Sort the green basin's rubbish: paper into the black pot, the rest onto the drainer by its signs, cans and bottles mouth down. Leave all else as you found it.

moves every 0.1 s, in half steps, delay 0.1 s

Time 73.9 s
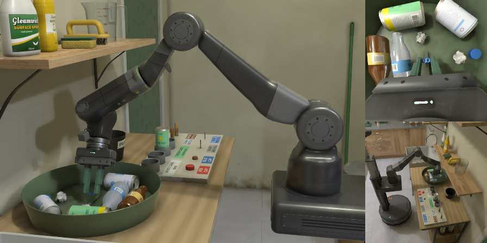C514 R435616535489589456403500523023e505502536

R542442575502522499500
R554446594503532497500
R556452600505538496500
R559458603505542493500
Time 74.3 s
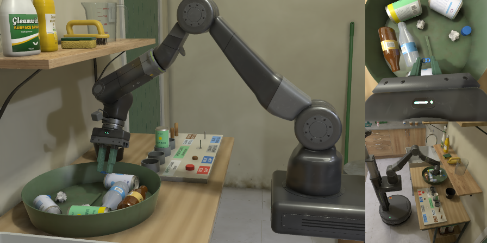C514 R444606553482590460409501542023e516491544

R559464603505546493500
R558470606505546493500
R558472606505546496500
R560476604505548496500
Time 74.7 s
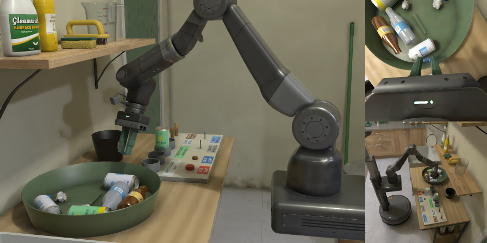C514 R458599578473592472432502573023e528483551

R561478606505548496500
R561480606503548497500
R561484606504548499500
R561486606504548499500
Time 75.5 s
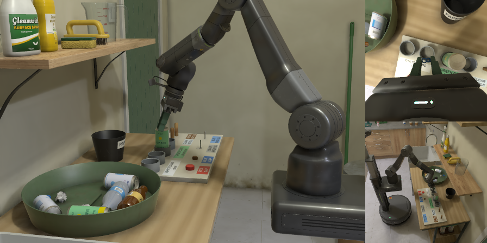C514 R482594622463593497492500600023e545478566

R564496609505546503500
R565500608503546503500
R565504608503546503500
R564508609504546505500
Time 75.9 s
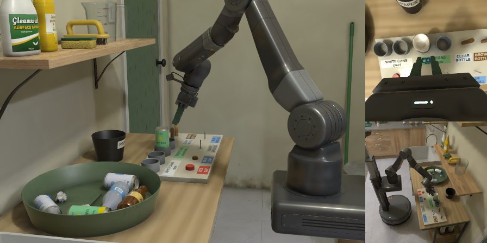C514 R496594646463592511526499597023e550480575

R564510609505544506500
R565516608504544505500
R566524605502542506500
R563532605502540506500
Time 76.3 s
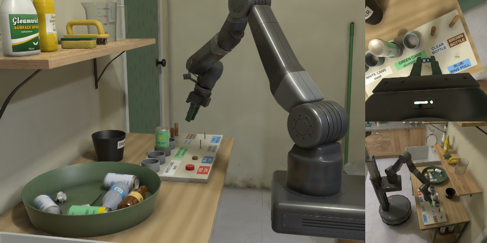C514 R511599672465590526558499581023e554486586

R563540602504536505500
R555548590504528505500
R545552572503520503500
R530548546500512500500
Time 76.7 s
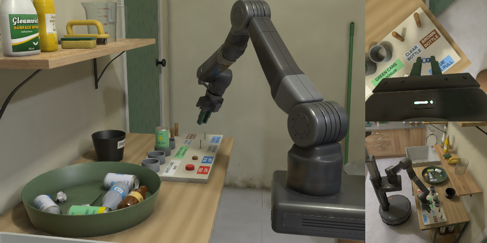C514 R521608689468589533572500569023e556497598

R517538522499506498500
R507526508500504500500
R504516502500502500500
hold
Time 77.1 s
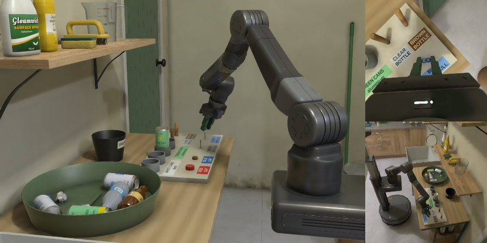C514 R524615692470589533574500567023e556502602

R502500499
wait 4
R502496496
R500496494
hold
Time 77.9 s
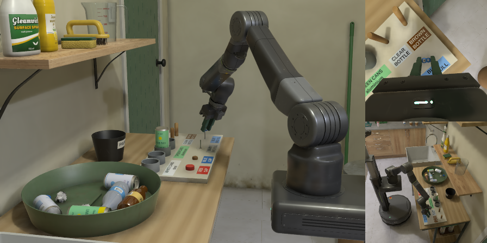C514 R524615692470589533574500567023e556502602

hold
hold
R501500502
R501502504
R501504502
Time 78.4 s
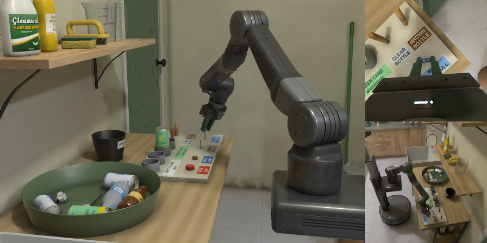C514 R524615692470589533574500567023e556503603

R502506499
R502510499
R502516499
R502522499
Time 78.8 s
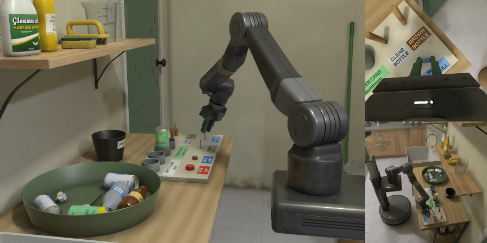C514 R524617693470589533574500567023e555504604

R500524497
R502520499
R502514499
R502508499
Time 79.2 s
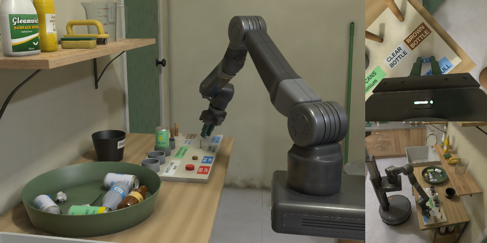C514 R524623693470589533574500567023e555507605

R500504497
hold
hold
R502498499
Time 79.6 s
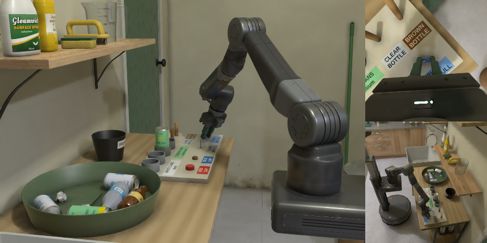C514 R524624693470589533574500567023e554508606

hold
R503498497500500500511
hold
hold
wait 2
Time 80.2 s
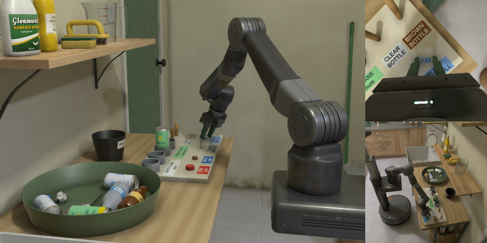C514 R524624693470589533574500567034e554508606

hold
R502478496
R505460493
R505450488
R504454478
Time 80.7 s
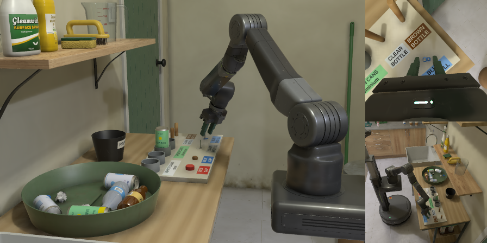C514 R524617692470589533574500567034e556503603

R501452443493496498500
R499448408486494496500
R492450382481494493500
R486458369475492490540
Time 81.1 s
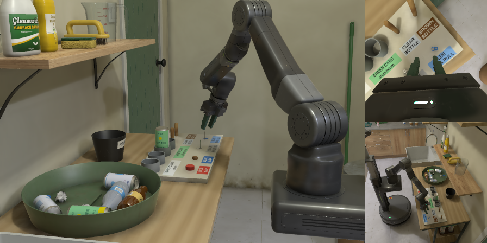C514 R524607675471592525572504569034e557491592

R479466364472490487500
R473472364471490485500
R466480365470488484500
R460486367471484483500
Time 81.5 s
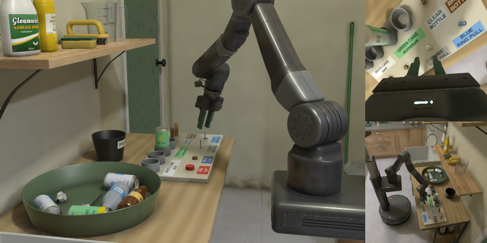C514 R517601643481598501567512574062e554481579

R453490371474482480500
R449494372476482479500
R444498376477480477500
R440502380479478476500
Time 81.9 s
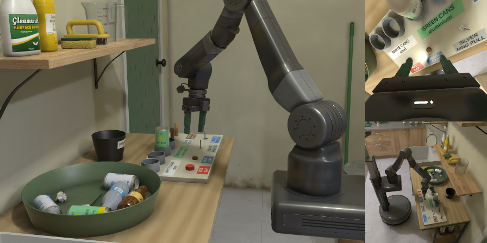C514 R507600620496599485559514579074e545480569

R435504384483478475500
R431504388486478475500
R427506393489478475500
R423508400492478475500
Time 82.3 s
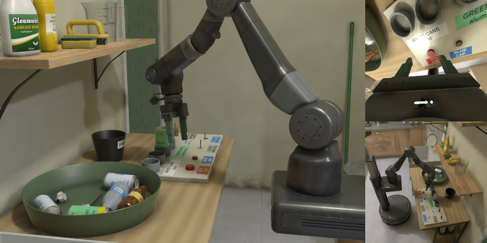C514 R490601594520595476547512588074e531484560

R418508404497478476500
R412508409500480479500
R405508416503482482500
R400508426504484486500
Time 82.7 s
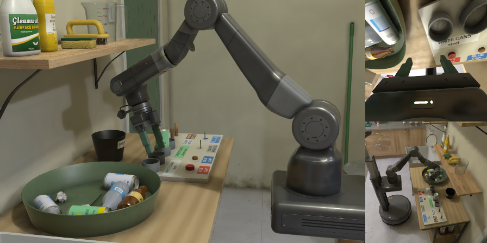C514 R473603577536591480536506593074e515494549

R392510432506486492500
R392512441506488498500
R405516453505492503500
R427520468504494505500
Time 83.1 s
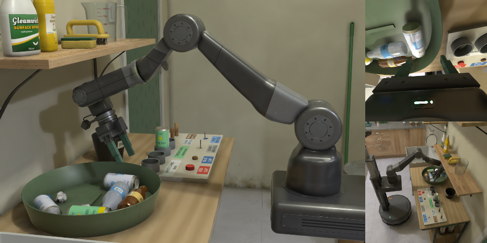C514 R451606565541590488528500596074e502508540

R456520483501496504500
R476520491500498503500
R492514497
R499508498
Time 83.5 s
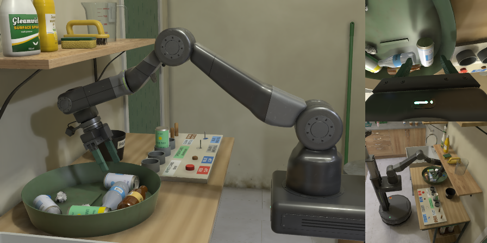C514 R444610562540591489526500597074e498515538

R502502499500500500500
hold
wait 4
R504500502
hold
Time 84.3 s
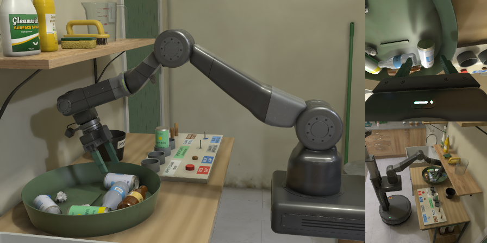C514 R444611562540591489526500597074e498515538

hold
hold
R503508500
R506520500
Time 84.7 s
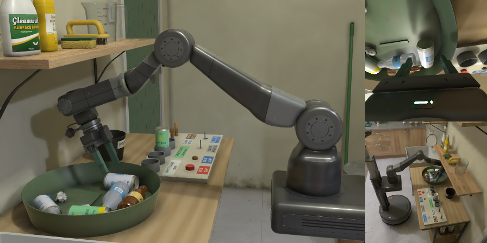C514 R444611562540591489526500597074e497515539

R510532499
R511538498
R511542498
R509542498
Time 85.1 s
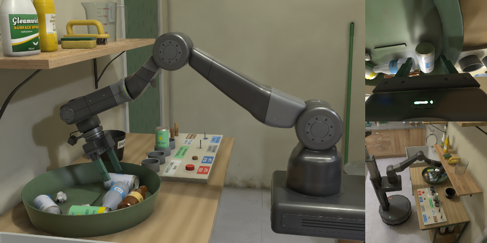C514 R446619562540591489526500597074e496518539

R509532498
R509522498
R504512499
R502506499
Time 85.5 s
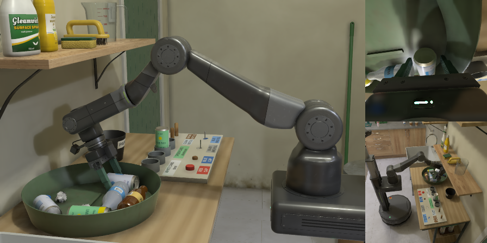C514 R447625562540591489526500597074e495520539

hold
R503498500500500500473
R503498500
hold
hold
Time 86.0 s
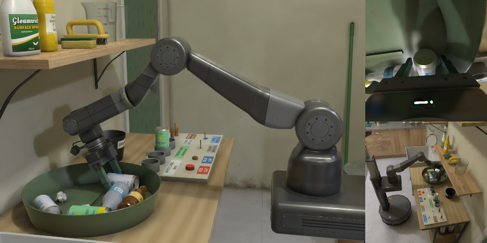C514 R447625562540591489526500597058e495520539

hold
hold
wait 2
R500480500
R498458501
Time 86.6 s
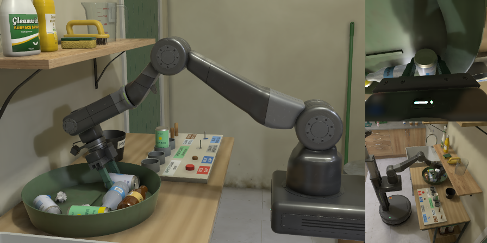C514 R447624562541591489526500597051e495520539

R500442503500500503500
R508438503495502504500
R525434507477504507500
R542434511457504511500
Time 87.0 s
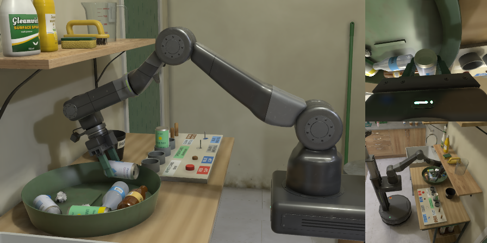C514 R450610563536591479527511595051e500510541

R540444512443496523500
R532458512437490534500
R525466513438488544500
R523468517444490552500
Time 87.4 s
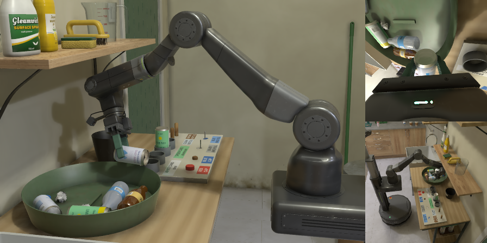C514 R456602565519582446515552584051e510502555

R520466523452492558500
R517466525459494563500
R515464529470496569500
R516462531481498572500
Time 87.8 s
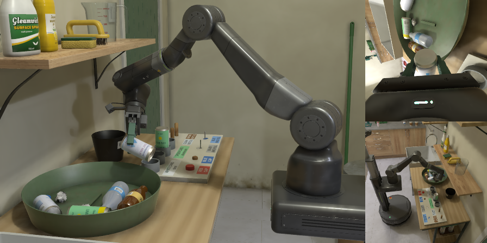C514 R459595571488564424481574565051e521497567

R516462534494498572500
R516464536505500570500
R519472539514502567500
R521480542523504565500
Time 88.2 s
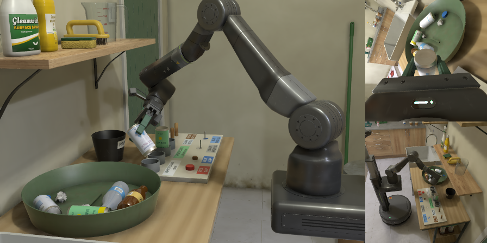C514 R463588580455550426444548567051e532491573

R523492547529504560500
R524504545532506554500
R522516540530506546500
R519524531525506537500
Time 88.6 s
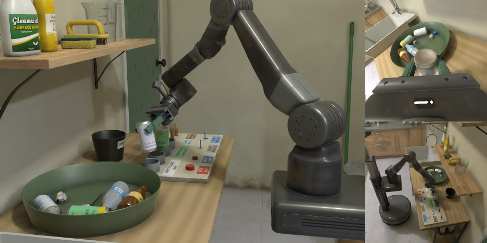C514 R467589589436545437436514575051e540489578

R513530521517504522500
R509530511511504512500
R503524503
R502516499
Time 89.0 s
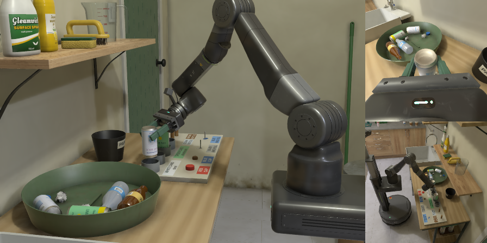C514 R469595592429542443437500578051e540492582

R502508499
hold
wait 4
R502498496
hold
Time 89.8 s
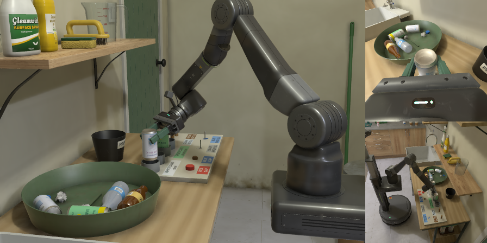C514 R469596592430542443437500578051e540492583

hold
R500498497
hold
R500498497500500503500
R502500499
R502504499
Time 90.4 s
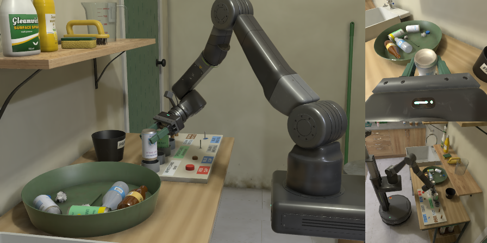C514 R469596592429541443437499578051e540493583

R502506499
R500510497
R502514499
R503520497
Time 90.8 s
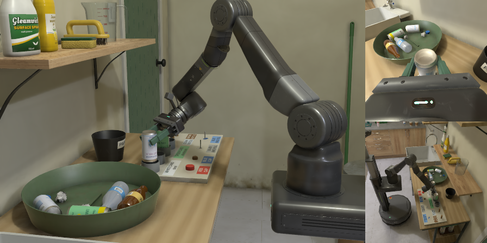C514 R469599592429541443437499578051e539494584

R502526499
R500532497
R500528497
R500520497
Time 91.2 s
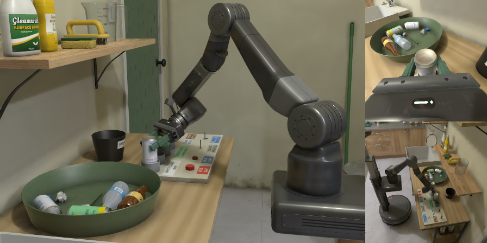C514 R469605592429541443437499578051e537498587

R502512499
R502506499
hold
hold
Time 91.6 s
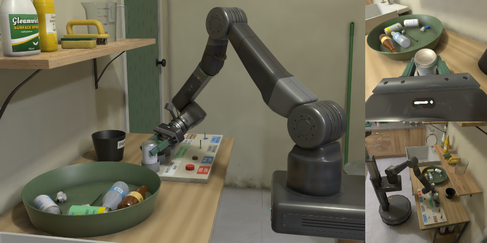C514 R469607592429541443437499578051e536500588

hold
R503500497500500500517
hold
R500498497
hold
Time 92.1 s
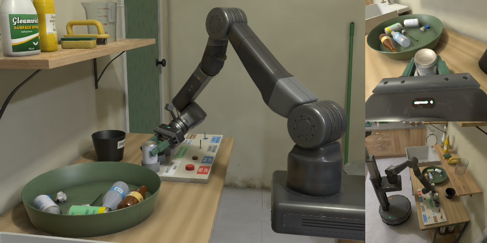C514 R469607592429541443437499578059e536500588

hold
hold
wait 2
R514488507
R526476517
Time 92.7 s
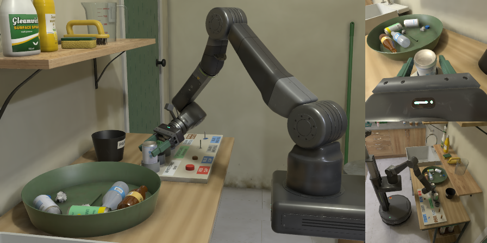C514 R470607593429541443437499578068e537499588

R537464526
R537460526503500500500
R529460515506500500500
R514458495507498499500
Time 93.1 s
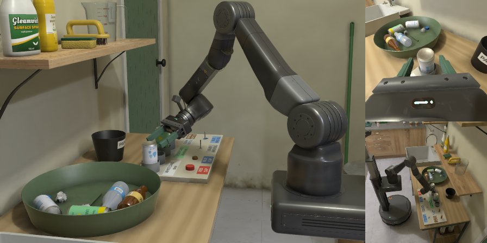C514 R477599598429542444437498578068e543494587

R499452472513490494500
R488448450520482490500
R475456429526474487500
R466470416528468483494
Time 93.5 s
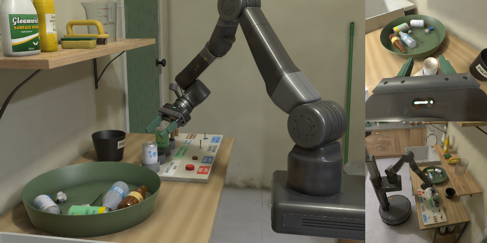C514 R474589589439554442428492569068e544483574

R458492407528466481500
R455508401530464479500
R455522401530464479500
R455530404529466482500
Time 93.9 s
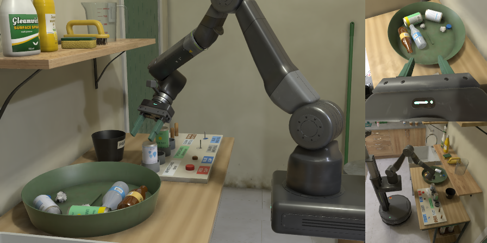C514 R463591566467576444410492543062e535480557

R456542405531466484500
R459548411532468485500
R465554421528472486500
R474556435522478489500
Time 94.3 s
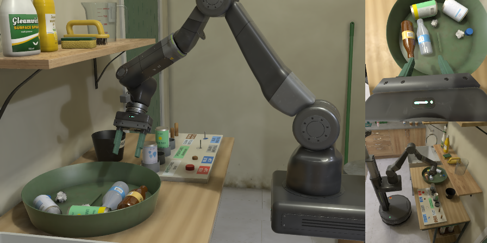C514 R455600550485588455403495522062e524484543

R484550455513484491500
R493538471505492493500
R499526487502496496500
R500516494
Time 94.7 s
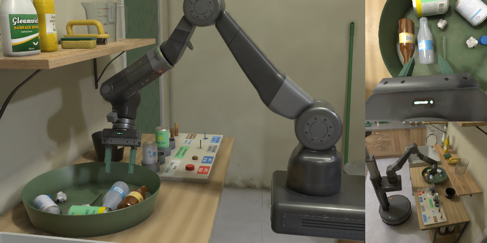C514 R453609543494591460401500514062e517489538

R502506499500500500500
hold
hold
hold
hold
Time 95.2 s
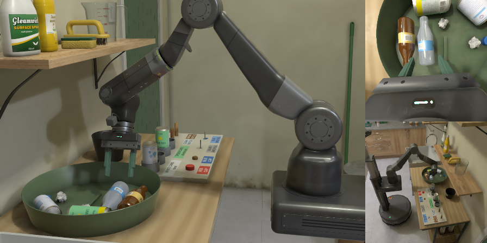C514 R453610543494591460401500514062e516490538

hold
R501500502
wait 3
R502508496
R499518493499500498500
